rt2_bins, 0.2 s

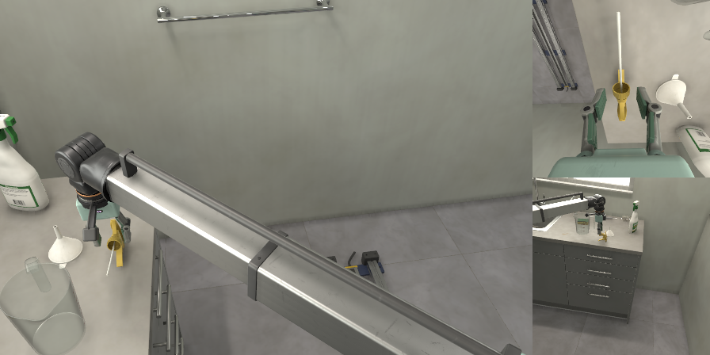R 781 -749 228, 0 -7 -100, 100 -2 0, 50. Camera 564 -11 963, -12 -76 -64, -98 18 -2

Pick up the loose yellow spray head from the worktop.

0 128 127 120 128 128 128 122
